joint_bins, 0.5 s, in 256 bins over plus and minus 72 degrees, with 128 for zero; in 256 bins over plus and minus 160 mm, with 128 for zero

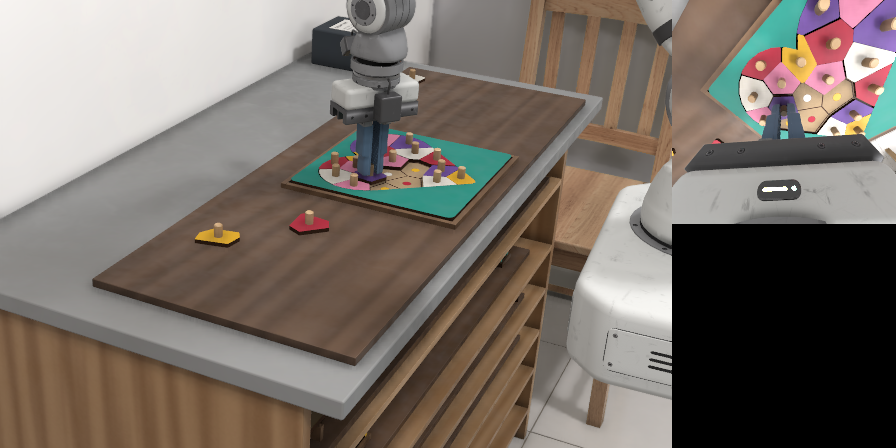R joints 17 35 117 0 28 22, 510 -140 41, 1 0 -100, -63 -77 0, 9. Torso joints 442. Camera 41 1165 617, 33 -84 -44, -92 -39 4

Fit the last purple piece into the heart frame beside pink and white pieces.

128 129 127 128 128 128 16 128
